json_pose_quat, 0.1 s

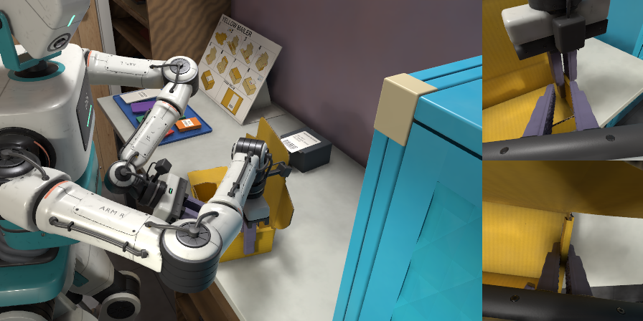R 462 -130 34, 1 1 -100, 11 -99 -1, 9. L 414 -113 87, 85 -21 -48, -23 -97 3, 25. Base. Camera 286 -853 780, 17 81 -56, 98 -19 2
{"right": {"position": [0.462, -0.130, 0.034], "rotation": [0.004, -0.998, -0.056, -0.006], "gripper": 0.009}, "left": {"position": [0.414, -0.113, 0.087], "rotation": [0.070, 0.856, -0.093, 0.504], "gripper": 0.025}, "base": [0.000, 0.000, 0.000]}

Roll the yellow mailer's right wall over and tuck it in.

{"right": {"position": [0.461, -0.130, 0.026], "rotation": [-0.002, -0.998, -0.059, 0.000]}, "left": {"position": [0.415, -0.113, 0.064], "rotation": [0.055, 0.870, -0.104, 0.478], "gripper": 0.026}}
